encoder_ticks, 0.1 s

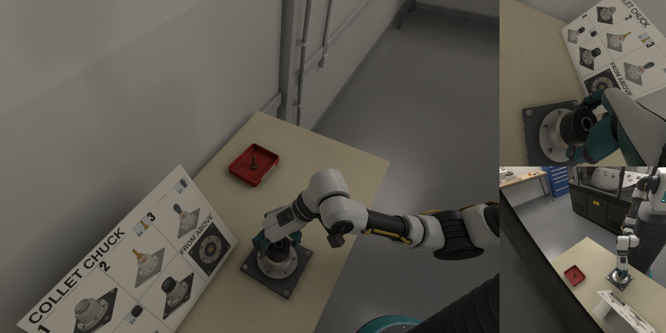R joints 22 9 96 15 -82 -9, 546 -268 97, 0 -1 -100, 98 18 0, 66, tips 15 6 125, 24 88 125, 6 87 125, -10 41 65, -22 40 58. Torso joints 431. Base. Camera 606 73 815, 1 -65 -76, -100 3 -3
2299,2155,3142,2217,1120,1950,66,15,6,125,24,88,125,6,87,125,-10,41,65,-22,40,58,431,0,0,2048

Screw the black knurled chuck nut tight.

2356,2238,3068,2494,1060,1647,66,15,7,125,24,88,125,6,88,125,-10,40,65,-22,40,58,431,0,0,2048
